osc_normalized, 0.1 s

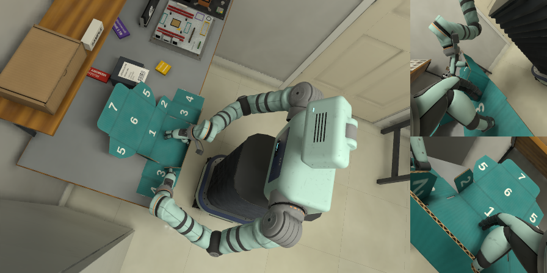R 470 -3 833, 4 7 -100, 100 4 4, 81, tips 13 -11 102, 18 89 104, 3 90 105. L 447 180 854, 15 -8 -99, 1 100 -8, 48, tips 12 -9 105, 18 -69 105, 4 -69 105. Base. Camera 451 331 1961, -8 -33 -94, -94 -29 19

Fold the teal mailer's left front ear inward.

[0.000, 0.000, 0.000, 0.000, 0.000, 0.000, -0.80, 0.000, 0.000, 0.000, 0.000, 0.000, 0.000, 0.000, 0.000, 0.000, 0.015, -0.084, 0.004, 0.005, 0.090, -0.010, -0.20, 0.000, 0.000, 0.000, 0.000, 0.000, 0.000, 0.000, 0.000, 0.000, 0.000, 0.000, 0.000]
